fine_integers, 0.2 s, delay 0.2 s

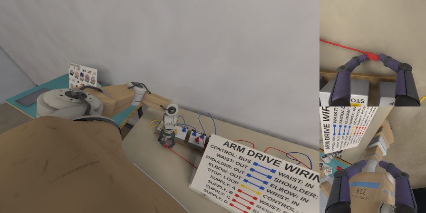R 315 -299 1280, -20 36 -91, -57 -80 -19, 28, tips 0 -23 146, 0 22 146. L 318 296 840, -14 -9 -99, -55 84 0, 25, tips 0 22 145, 0 -20 145. Base. Head 50 44. Camera 69 63 1525, 46 56 -69, 77 -64 0
31523,-29872,128019,-26950,8041,4371,2848,0,-2286,14612,0,2223,14637,31841,29647,83957,8492,-28561,677,2504,0,2171,14505,0,-1994,14541,0,0,0,8737,7595

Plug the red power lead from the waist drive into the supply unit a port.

31507,-29871,128026,-26951,8043,4378,2832,0,-2280,14608,0,2224,14633,31967,29717,87164,8484,-28561,681,0,0,488,13995,0,355,13836,0,0,0,8711,7599
